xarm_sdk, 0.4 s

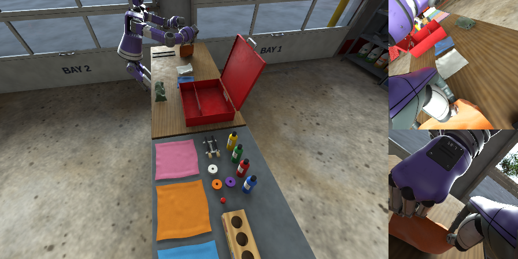R 549 -54 988, 0 11 -99, 1 99 11, 0, tips 17 40 123, 18 56 124, 6 45 63, -10 43 55. L 446 -54 987, 0 11 -99, 1 99 11, 0, tips 14 -41 122, 16 -58 124, 7 -45 63, -10 -43 56. Base. Camera 262 -1851 1734, 10 64 -76, 98 -18 -2
right.set_servo_cartesian([548.7, -53.5, 987.5, 173.8, 0.0, 179.7])
right.set_gripper_position(0)
right.move_thumb(16.5, 40.4, 122.8)
right.move_index(18.5, 55.5, 124.4)
right.move_middle(6.5, 44.7, 62.6)
right.move_ring(-10.2, 42.9, 55.5)
left.set_servo_cartesian([446.2, -53.8, 986.6, 173.7, -0.1, 179.7])
left.set_gripper_position(0)
left.move_thumb(13.7, -41.3, 122.0)
left.move_index(16.0, -58.0, 124.0)
left.move_middle(6.8, -44.8, 62.9)
left.move_ring(-10.2, -43.3, 55.7)
base.move(0.0, 0.0, 0.0)

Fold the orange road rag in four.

right.set_servo_cartesian([548.6, -78.8, 969.1, 171.4, -0.5, 179.6])
right.move_thumb(16.9, 54.8, 117.7)
right.move_index(19.3, 40.4, 117.9)
right.move_middle(6.5, 44.7, 63.0)
right.move_ring(-10.2, 43.0, 55.4)
left.set_servo_cartesian([445.7, -77.9, 968.4, 171.2, 0.0, 179.7])
left.move_thumb(16.6, -53.3, 117.5)
left.move_index(18.7, -44.2, 118.3)
left.move_middle(6.7, -44.0, 63.5)
left.move_ring(-10.2, -42.5, 56.3)
base.move(0.0, 0.1, 0.0)
